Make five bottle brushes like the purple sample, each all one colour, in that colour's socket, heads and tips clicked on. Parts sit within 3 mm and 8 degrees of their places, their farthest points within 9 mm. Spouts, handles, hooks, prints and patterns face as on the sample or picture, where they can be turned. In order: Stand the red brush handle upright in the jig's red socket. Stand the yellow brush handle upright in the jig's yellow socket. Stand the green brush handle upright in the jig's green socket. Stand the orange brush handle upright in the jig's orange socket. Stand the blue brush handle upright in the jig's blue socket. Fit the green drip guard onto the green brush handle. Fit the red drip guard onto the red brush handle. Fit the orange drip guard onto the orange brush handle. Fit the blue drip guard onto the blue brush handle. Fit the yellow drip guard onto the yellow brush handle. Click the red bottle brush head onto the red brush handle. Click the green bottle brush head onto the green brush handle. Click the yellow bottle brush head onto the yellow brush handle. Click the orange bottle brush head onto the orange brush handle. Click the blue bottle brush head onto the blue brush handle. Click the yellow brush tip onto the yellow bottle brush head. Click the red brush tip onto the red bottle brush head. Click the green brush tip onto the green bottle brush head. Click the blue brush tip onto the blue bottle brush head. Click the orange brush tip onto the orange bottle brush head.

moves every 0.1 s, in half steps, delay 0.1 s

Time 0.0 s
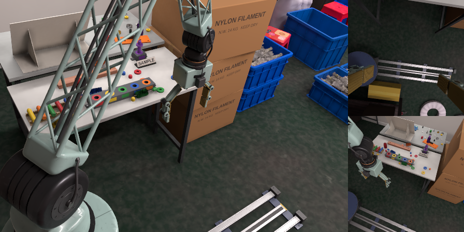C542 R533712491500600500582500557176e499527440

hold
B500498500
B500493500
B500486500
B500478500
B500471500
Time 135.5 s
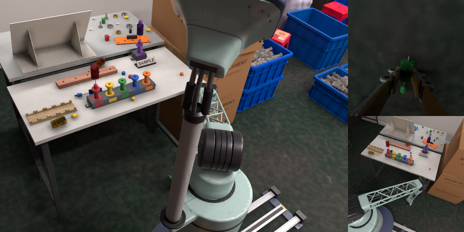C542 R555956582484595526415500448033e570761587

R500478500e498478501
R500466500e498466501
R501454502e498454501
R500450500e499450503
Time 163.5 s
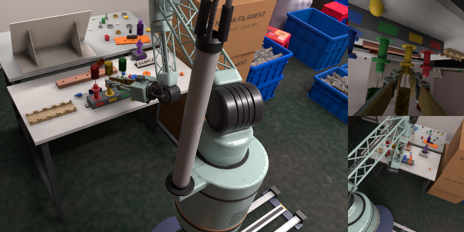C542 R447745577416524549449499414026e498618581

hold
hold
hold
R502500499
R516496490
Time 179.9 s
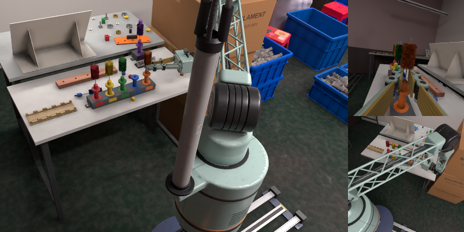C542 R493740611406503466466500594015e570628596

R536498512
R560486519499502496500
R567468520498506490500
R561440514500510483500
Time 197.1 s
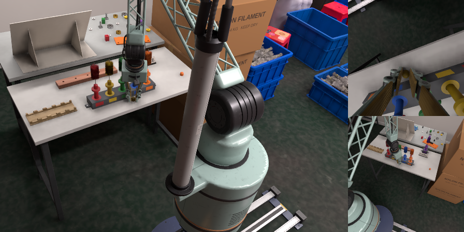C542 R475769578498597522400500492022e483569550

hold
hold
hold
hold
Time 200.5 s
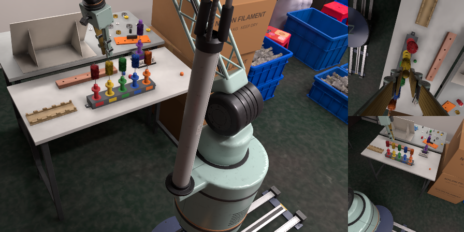C542 R443702577515598516430499571021e485531509

R502508499
R503518501
R503528501
R502528499
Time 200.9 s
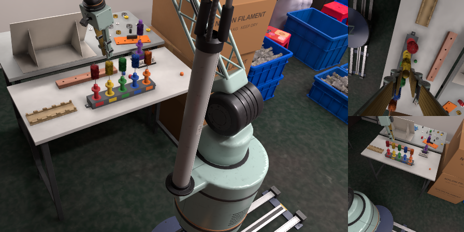C542 R443704577516597516430500571021e484532510

R499522498
R500516500
R500510500
hold
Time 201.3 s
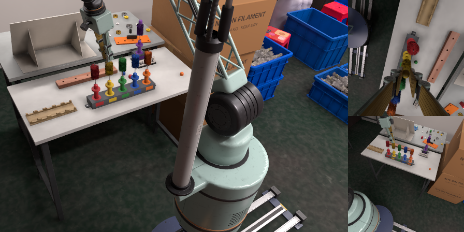C542 R443708577516597516430500572021e483534512

hold
R502514499
R502518499
R502520499
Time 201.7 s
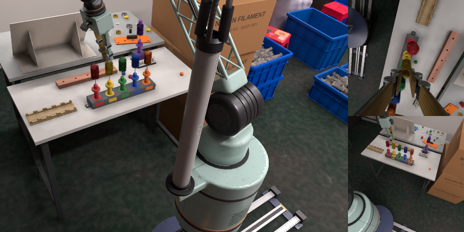C542 R443708577516597516430500571021e482534512

R502518499
hold
hold
R502524499
R503528501
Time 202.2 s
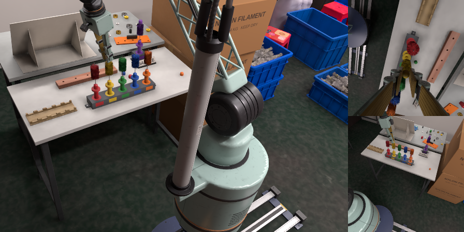C542 R443708577516597517430499571021e482534512

R503528501
R502530499
hold
hold
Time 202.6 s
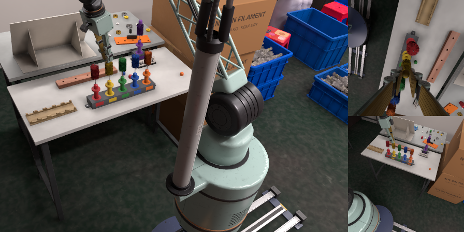C542 R443709577516597517430499571021e482534512

hold
R504534501
R504538501
R504540501
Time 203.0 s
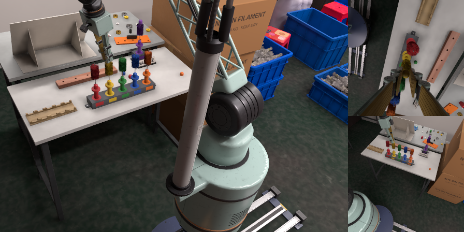C542 R443710577516597517430499571021e481535512

hold
R503534501
hold
hold
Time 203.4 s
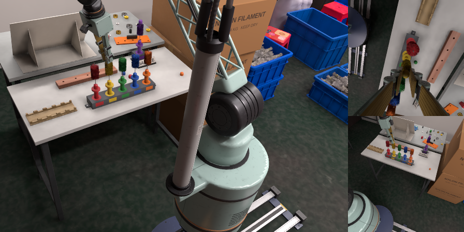C542 R443710577516597517430499571021e481535512

hold
R504516501
R504500501
R504494501
R502490499
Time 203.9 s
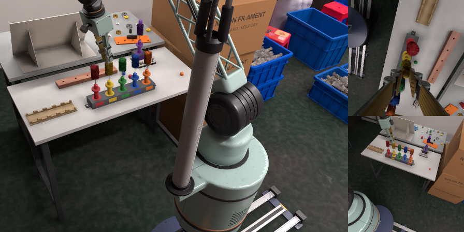C542 R443710577516597516430500571021e482535512

R500492500
hold
hold
hold
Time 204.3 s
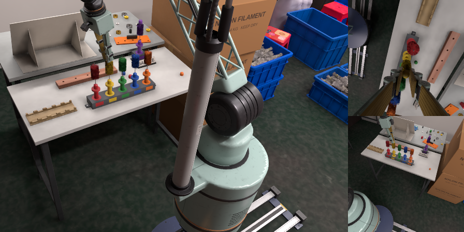C542 R443708577516598516430500571021e483534512

R500504500
R500510500
hold
hold
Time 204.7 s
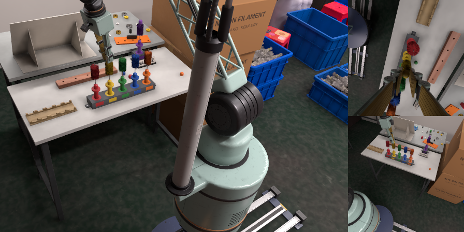C542 R443710577516597516430500572021e482534512

hold
hold
R500500500500500500515
hold
hold
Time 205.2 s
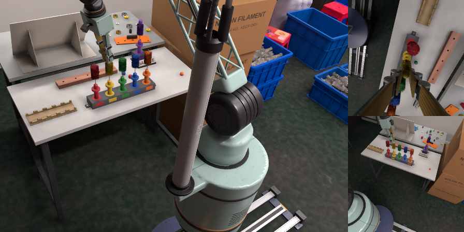C542 R443710577516597516430500571021e482535512

hold
hold
hold
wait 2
R500484500
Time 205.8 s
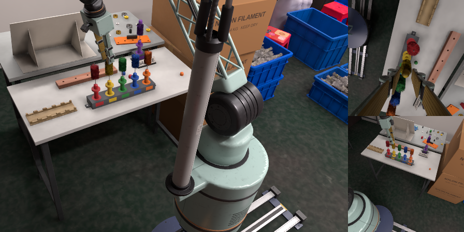C542 R443710577516597516430500571036e482535512

R502466506
R507454525498506501500
R513458553497512503500
R517480581496520506500
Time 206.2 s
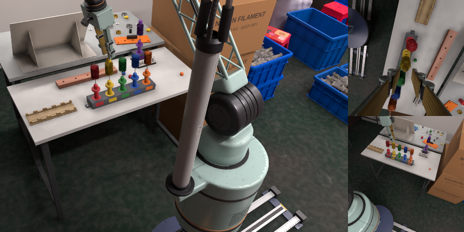C542 R444704579516598516431500572036e485532511

R522502596496524506500
R524530600496526506500
R525548593496526508500
R528564581498526507500
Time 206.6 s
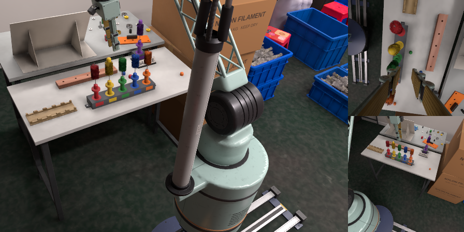C542 R448704599514599508445501584036e489537523

R531576572501526508500
R532586563501526508500
R535586555501526508500
R537588555501526508500
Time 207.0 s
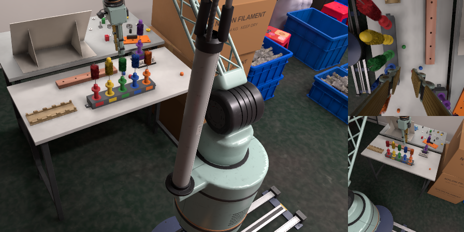C542 R454719613510599503461501592036e491550539

R538588552501526508500
R539588554502526510500
R536590551502524510500
R530584542502522510500
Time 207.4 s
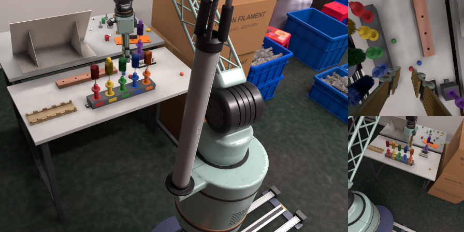C542 R462738624505600500479501598036e495563553

R524574532501518508500
R516560522502514506500
R511546513503508503500
R505528507
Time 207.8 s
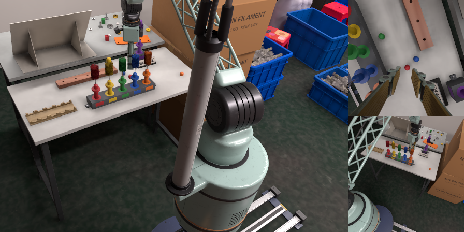C542 R466752630501600499491501600036e498575563

R501516502
R498508501
hold
R500500500
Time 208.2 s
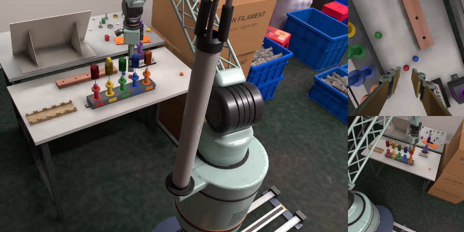C542 R467755631500600500492500600036e498578565

hold
hold
hold
R498526501
R498552501498502501500
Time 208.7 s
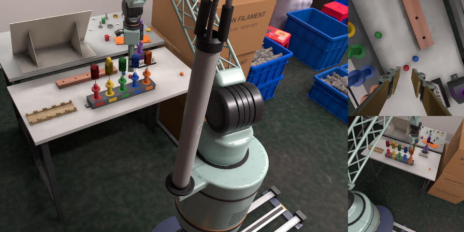C542 R467755631500600500492500600036e498578565

R498570501
R500562500
R502542499
R501524502
